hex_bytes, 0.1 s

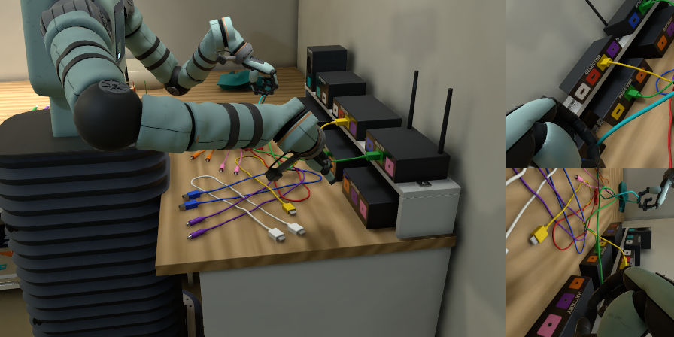R 147 411 823, 61 79 3, -6 0 100, 7, tips 15 25 91, 15 54 92, 5 36 62. L 29 370 1247, 10 99 -2, -99 10 12, 0, tips 14 -32 91, 16 -42 92, 5 -38 53. Base. Camera 531, -1 43 90, 100 2 0

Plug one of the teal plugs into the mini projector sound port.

800800800800800800E8E8008008008008008008008008008227C974A7FF805833FFF800800800800800800800800800800800800
